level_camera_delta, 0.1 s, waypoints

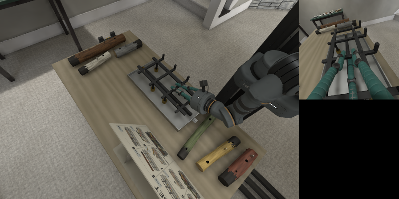R 160 630 445, -57 41 72, 55 -46 70, 24. Base. Camera 714, 3 86 51, 100 -4 0

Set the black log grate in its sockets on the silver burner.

R501502500503500502476 B500500500
